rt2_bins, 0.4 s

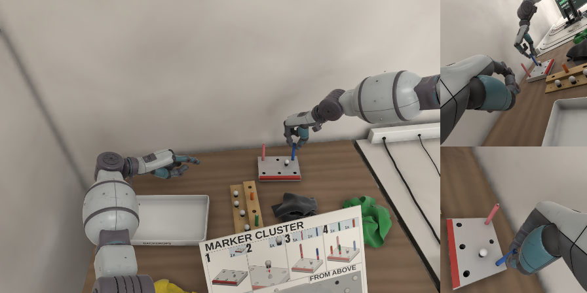R 862 -209 108, 0 0 -100, 85 53 0, 0, tips 21 44 153, 24 71 155, 9 55 79. L 824 250 121, 16 -47 -87, -27 83 -49, 0, tips 44 -96 117, 40 -136 150, 8 -50 80. Base. Camera 28 240 931, 73 -14 -66, -24 -97 -6

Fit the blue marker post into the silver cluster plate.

0 128 128 123 128 128 128 254 129 128 128 128 128 128 128 129 127 128 128 128 128 128 128 255 128 128 128 128 128 128 128 128 128 128 128 128
